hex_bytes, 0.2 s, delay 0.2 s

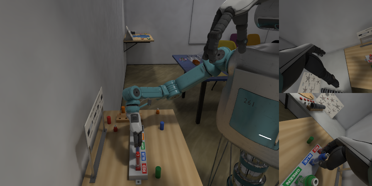R -14 545 628, 0 100 0, 9 0 -100, 21, tips 15 26 124, 24 62 126, 7 61 126. L 189 82 382, 0 100 0, 85 0 53, 96, tips 15 12 123, 21 -106 124, 4 -106 125. Base. Camera 1465, 0 43 90, 100 1 0

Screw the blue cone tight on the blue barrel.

7FC7F47FD8018029D7FAC80D8527E57F37D97F98017E17F3800800800800800800000800800800800800800800800800800800800
